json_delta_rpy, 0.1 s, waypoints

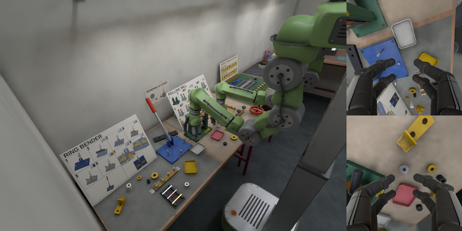R 443 -36 60, -8 13 -99, -87 -50 0, 36, tips 18 -26 146, 18 26 147, -18 26 147, -18 -26 146. L 440 266 151, 5 15 -99, -94 34 0, 35, tips 18 26 147, 18 -26 146, -18 -26 147, -18 26 146. Base. Camera -63 849 841, 61 -55 -58, -71 -71 -7

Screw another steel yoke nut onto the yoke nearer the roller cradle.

{"right": {"position": {"x": 0.0, "y": 0.0, "z": -20.0}, "grip": 0.28, "thumb": {"thumb_x": 0.0, "thumb_y": -0.2, "thumb_z": 0.0}, "index": {"index_x": 0.0, "index_y": 0.0, "index_z": -0.7}, "middle": {"middle_x": 0.0, "middle_y": -0.6, "middle_z": 0.1}, "ring": {"ring_x": 0.0, "ring_y": -0.2, "ring_z": 0.0}}, "left": {"position": {"x": 0.1, "y": 0.2, "z": -0.1}, "rotation": {"roll": 0.2, "pitch": 0.1, "yaw": 0.0}, "grip": 0.29, "index": {"index_x": 0.0, "index_y": 0.2, "index_z": 0.1}, "middle": {"middle_x": 0.0, "middle_y": 0.3, "middle_z": -0.4}, "ring": {"ring_x": 0.0, "ring_y": -0.8, "ring_z": -0.2}}, "base": {"forward": 0.0, "left": 0.3, "turn_left": 0.0}}
